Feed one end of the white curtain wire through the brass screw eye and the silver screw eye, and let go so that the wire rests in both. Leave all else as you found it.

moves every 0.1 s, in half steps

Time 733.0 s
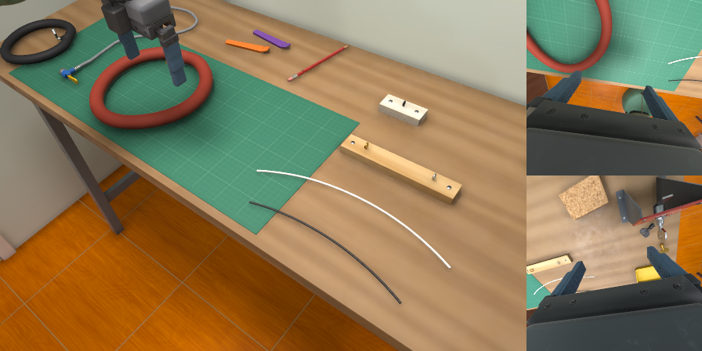C550 R602607337500600500574500432110e608569211 L446610403500600500574500432110e332573350

R499498496 L501496497500500500494
R499496498 L513496489500492500500
L532496477500482500482
L558498461500472500500
R500498496 L585500447500466500488e565466525
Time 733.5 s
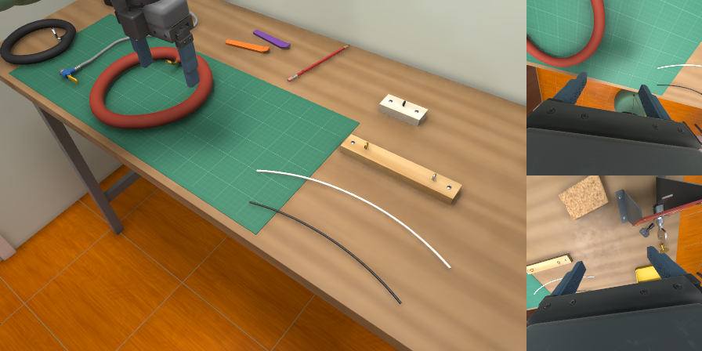C550 R602607337500600500574500432110e607569211 L455610398500600500583500444082e336571352

L601502439500460500500e576458527
L603504438502460499488e583458527
L600508437500460500500e584464526
L602510435500460500488e593466525
R499496498 L600512437499460498500e594468523
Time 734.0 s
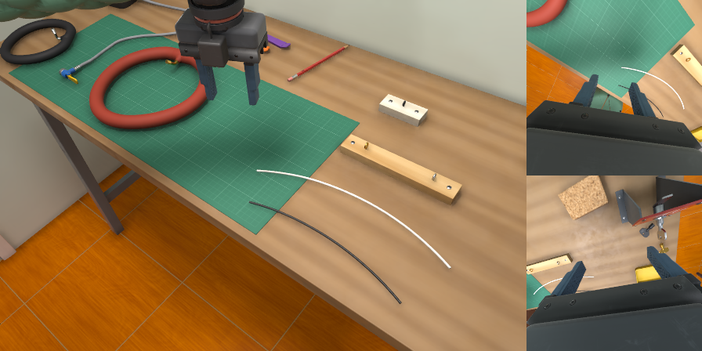C550 R602608337500600500574500432110e608569211 L478612384499600500596501473056e354560358

L602516436499460498488e599468521
L599518440500460500500e601470518
L600520437500460500488e606474516
L600524437502460499500e612478514
L599526440501460497500e610482510
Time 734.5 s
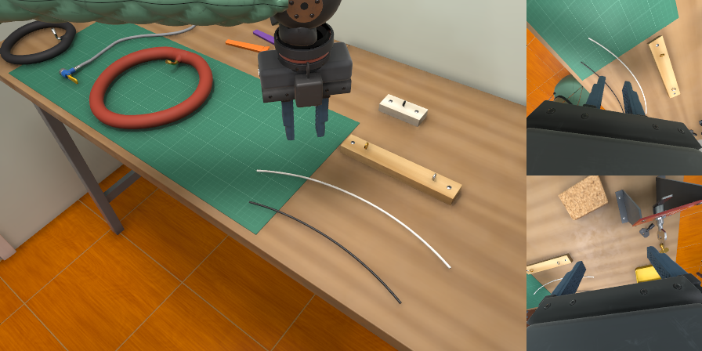C550 R602607337500600500574500432110e607569211 L507619367499600501599501512032e378552361

L597530440499460498500e612488508
L594536442499460498500e613494505
L594546442500460500500e617498504
L591552445502460499500e616506502
L578556452501462497500e603512500
